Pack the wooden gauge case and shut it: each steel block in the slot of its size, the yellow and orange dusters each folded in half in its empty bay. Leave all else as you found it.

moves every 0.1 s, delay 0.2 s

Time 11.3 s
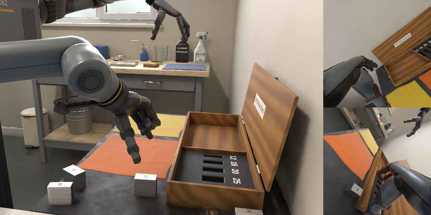C517 R492565391541591497527492596070t517487622i529605624m506543575r487540567e383519349 L509510510500600499401500512096t517513622i529394623m506393625r482393621e427470585

R500504500t500504501i499491501
R499515500t500509502i499486502
R499524500499501501500t500511501i499484501
R499526500t500512500i499487500
R500520500t500512500i499489500
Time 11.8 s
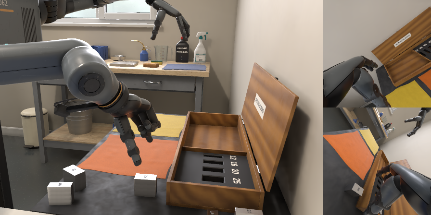C517 R492568391541591496527492596062t517491623i528597625m506543575r487540567e383520349 L509510510500600499401500512096t517513622i529394623m506393625r482393621e427470585

R500511501t500512500i499488500
R500503500t500514500i499489500
Rt500512500i500495500
Rt499500500i500498500
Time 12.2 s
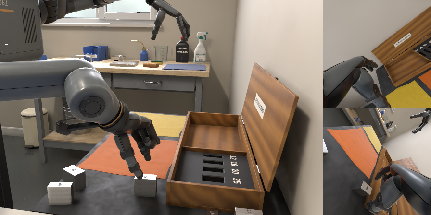C517 R492577392540592495528493596039t517506624i527581625m506543575r487540567e383523351 L509510510500600499401500512096t517513622i529394623m506393625r482393621e427470585

Rt500506499i499491498m500500498r500500499
Rt500499500i500498500m500500499r500501500
Rt500504500r500500501
Rt500504500i500499500r500500501
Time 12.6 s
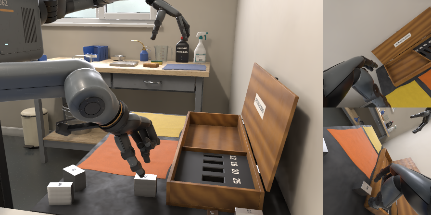C517 R492577391540592495528493596028t517514623i526573625m506544575r487540567e383523351 L509510510500600499401500512096t517513622i529394623m506393625r482393621e427470585

R500502501t500503500i500502500m500500501
R502509503
R503516505
R502518504
